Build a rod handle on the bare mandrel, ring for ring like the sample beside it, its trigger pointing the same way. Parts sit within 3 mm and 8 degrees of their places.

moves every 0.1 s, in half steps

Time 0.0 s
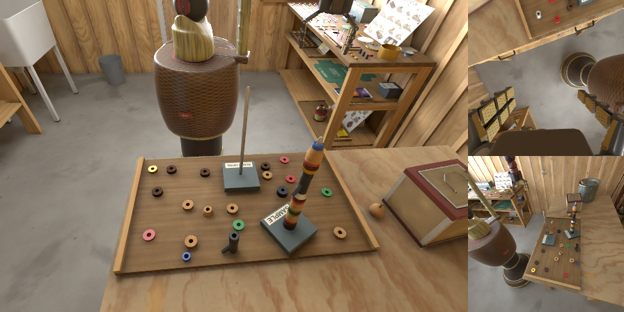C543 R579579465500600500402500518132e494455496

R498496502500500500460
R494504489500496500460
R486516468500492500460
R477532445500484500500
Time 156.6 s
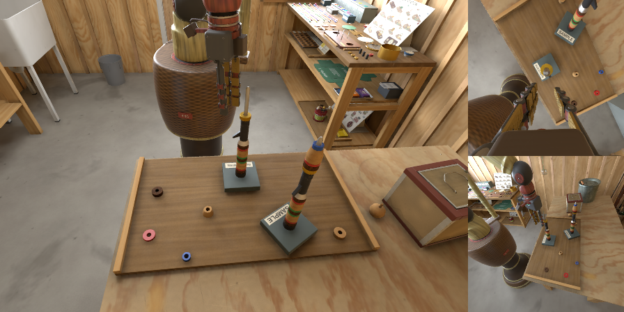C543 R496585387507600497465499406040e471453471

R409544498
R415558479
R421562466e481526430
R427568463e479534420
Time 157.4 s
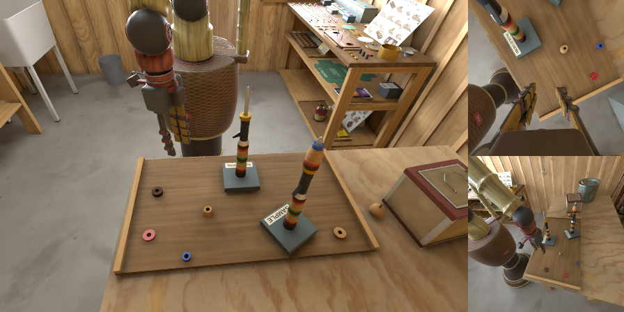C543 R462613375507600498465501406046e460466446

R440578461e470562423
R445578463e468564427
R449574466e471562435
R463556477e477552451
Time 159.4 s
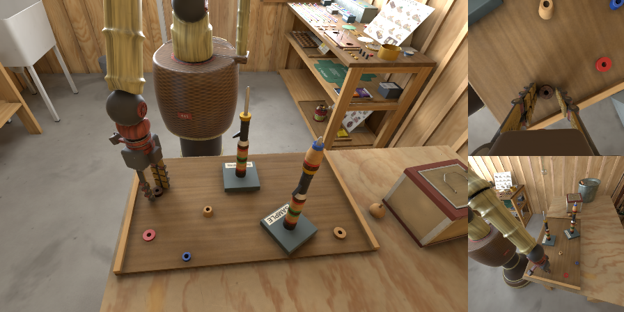C543 R447647365506600498465500406043e451489423

hold
hold
hold
hold
hold
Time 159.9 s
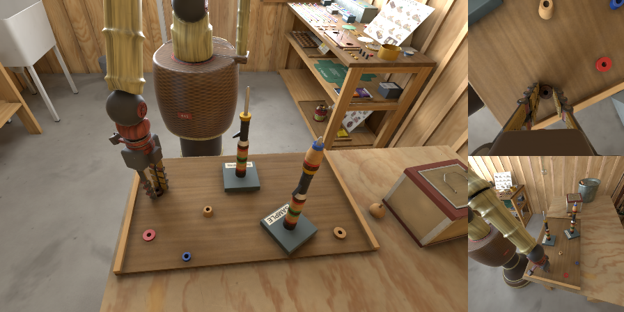C543 R447647365506600498465500406030e451489422

R506474503498500498495
R513446506
R526418513500500500500
R539406519
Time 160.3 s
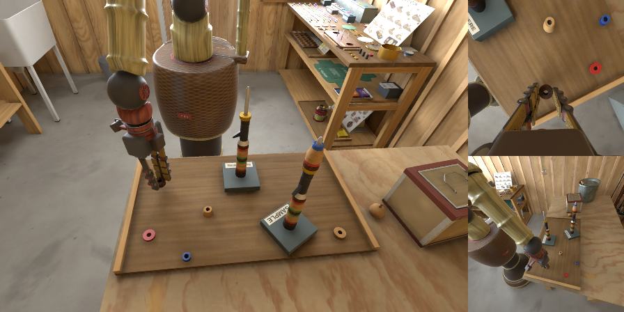C543 R451635366507600497465499406030e453482428

R545402520
R545402520
R545402520
R547404522
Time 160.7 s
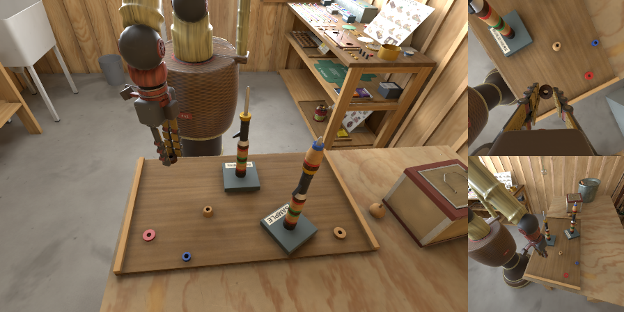C543 R461614370506600497465499406030e459469442

R549404522
R549404520
R549404522
R551406522
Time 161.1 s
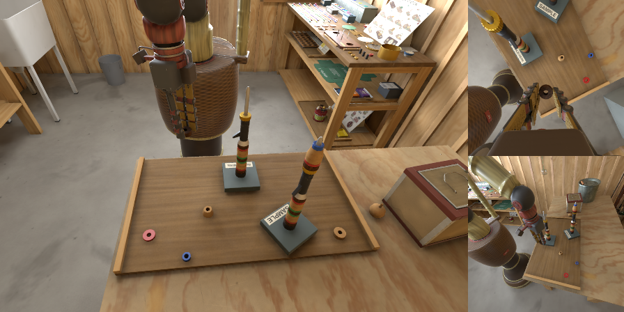C543 R473594375506600497465499406030e464459456

R553406519
R555406519
R559408517
R563412516
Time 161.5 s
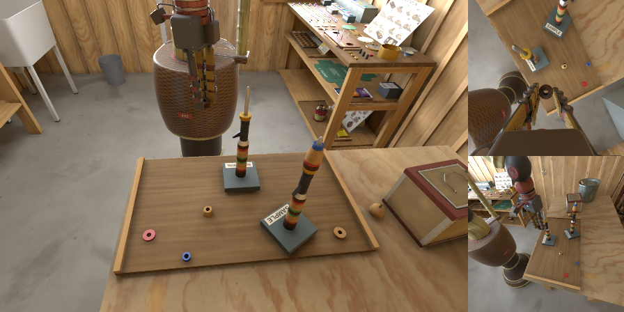C543 R485574378506600497465499406030e467453469

R569416515
R574422512
R578432508
R575442506
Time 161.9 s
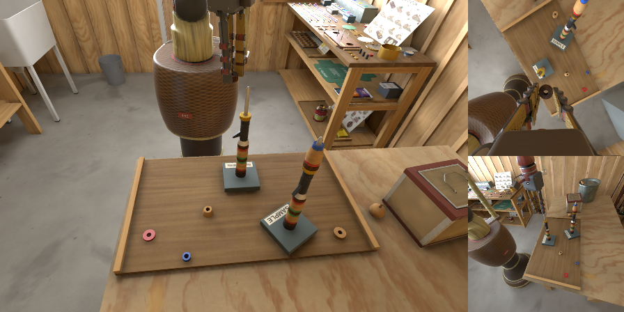C543 R502559380506600497465499406030e470450476

R561458504
R541474505
R521486505
R510490503
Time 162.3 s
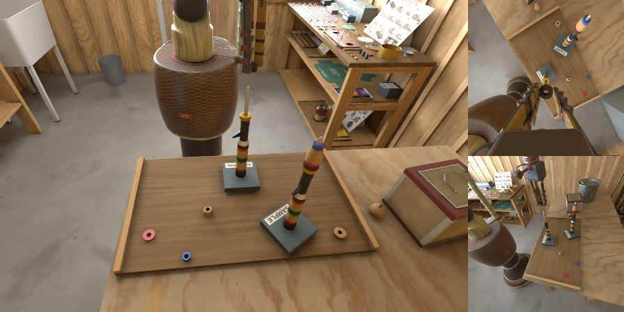C543 R510555381507600498465500406030e473450476

hold
hold
hold
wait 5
R495520505
